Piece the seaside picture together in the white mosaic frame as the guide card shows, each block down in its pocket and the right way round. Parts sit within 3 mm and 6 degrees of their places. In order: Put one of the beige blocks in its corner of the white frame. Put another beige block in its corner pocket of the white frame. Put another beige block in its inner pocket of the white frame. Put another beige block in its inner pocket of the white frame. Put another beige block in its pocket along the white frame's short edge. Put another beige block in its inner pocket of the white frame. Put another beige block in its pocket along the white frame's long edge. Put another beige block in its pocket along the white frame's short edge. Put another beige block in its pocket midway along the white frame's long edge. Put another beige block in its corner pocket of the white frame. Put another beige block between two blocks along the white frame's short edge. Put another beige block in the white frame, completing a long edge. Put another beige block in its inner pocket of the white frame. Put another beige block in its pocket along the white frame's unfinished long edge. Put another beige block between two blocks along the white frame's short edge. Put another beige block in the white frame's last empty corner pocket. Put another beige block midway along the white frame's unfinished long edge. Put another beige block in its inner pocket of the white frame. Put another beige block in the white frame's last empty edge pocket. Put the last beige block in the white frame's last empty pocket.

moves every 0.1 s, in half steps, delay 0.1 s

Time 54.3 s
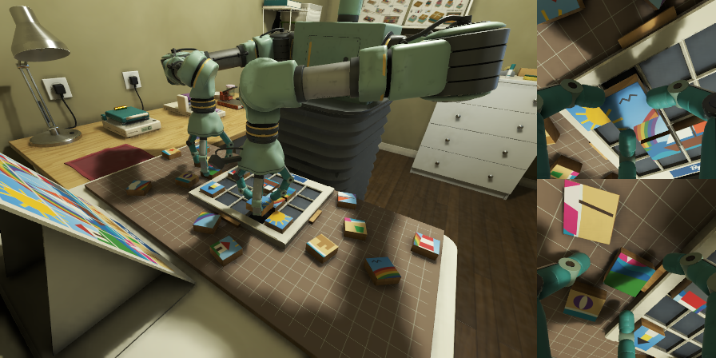C531 R462583404502600499587498451077t500453647i540523646m460523646e430530467 L500581356501600499418501557045t500529635i528486633m472485634e567508343

R505536497t500511488i489494487m510494487 L504524499
R504528499t500505494i496498494m504498494 L502522501
R502516501498500501500i497498495m503499496 L502516501500500500500
L502512501
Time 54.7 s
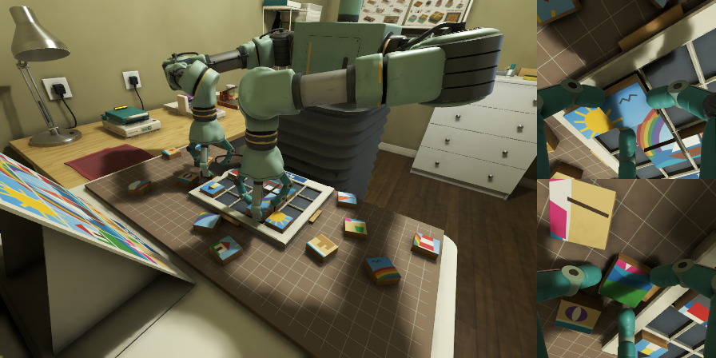C531 R463589403502600500587498451050t500466635i528517634m472516634e430533466 L500585356502600499419502559045t500529635i528486633m472485634e566510344

R501500502t500501499
R501498502500500500500t500502497i500500501
Rt500502501i497498499m503498499
Rt500502502i494497497m506496497 Li486503494
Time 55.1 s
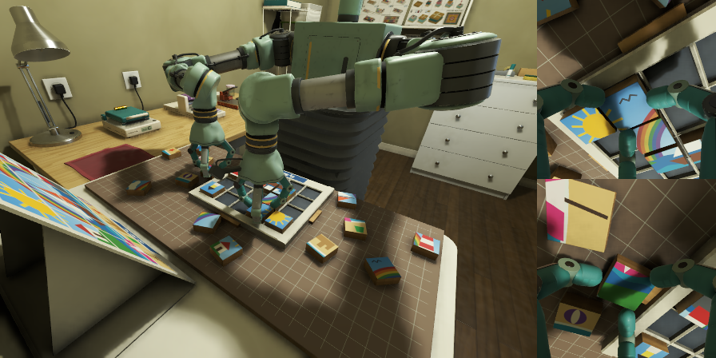C531 R463589403501600499587498451049t500467634i528516633m472516633e430533467 L500586356502600499419502558045t500529635i528486633m472485634e566511344

R502498501t500500501i499500500m500499500
Rt500501497i499501500m500501500
Rt500500497
hold
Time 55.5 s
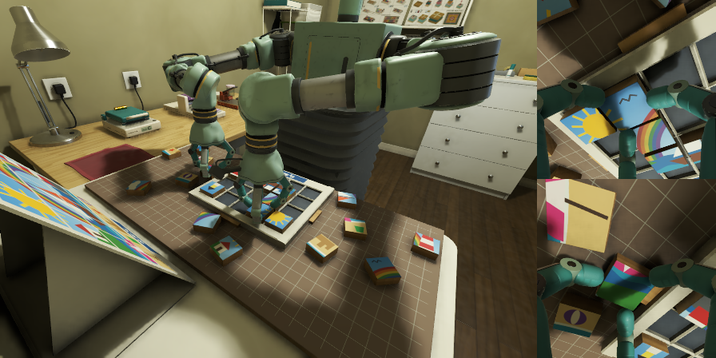C531 R463589403501600499587498451048t500468635i528515633m472515633e430533467 L500586356502600499419502558045t500529635i528485633m472485634e566511344

Ri499501499 Lt500497499
Rt500501500i500501500 Lt500497498i488504495m512504495
Rt500509500 Lt500498499i494501498m506501498
Rt500501500i498498499m503499499 Lt500501500i500500501m500500501
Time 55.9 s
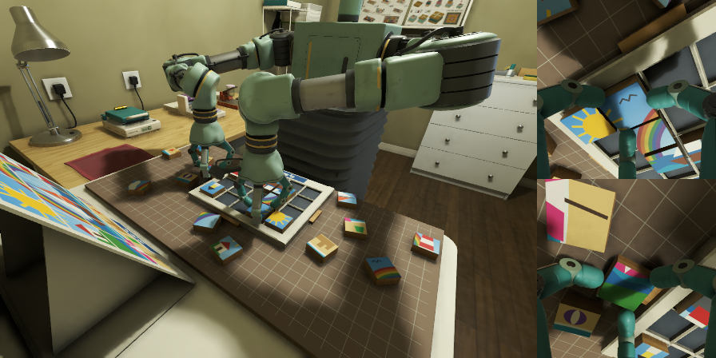C531 R463589403501600499587498451048t500468633i528516633m472516633e430534467 L500586356502600499419502558045t500529635i528486633m472485634e566511344

Rt500502499i494496497m506496497 L501496502t500502500i502499502m498499502
Rt500502497i490494495m511494495 L501490502t500503500i503498504m497498504
Rt500505497i488494494m512494494 L503478503t500505500i504498506m496498506
L504464501t500506504i508495512m493496511
